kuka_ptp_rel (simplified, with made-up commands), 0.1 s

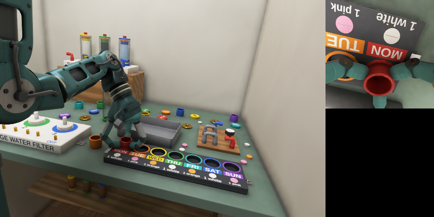R joints 8 -14 116 -40 -101 -88, 294 -96 18, 9 0 -100, 29 96 3, 32, tips 0 -26 136, 21 12 136, -20 12 135. Torso joints 783. Base. Camera -192 -297 317, 93 18 -31, 22 -97 9

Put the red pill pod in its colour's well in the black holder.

PTP_REL {A1 0.01, A2 -0.06, A3 0.08, A4 0.00, A5 0.01, A6 0.00}
GRIP(32.6)
SET_thumb({thumb_x 0.0, thumb_y -4.1, thumb_z 2.0})
SET_index({index_x 6.0, index_y 3.0, index_z 3.0})
SET_middle({middle_x -5.6, middle_y 3.0, middle_z 2.6})
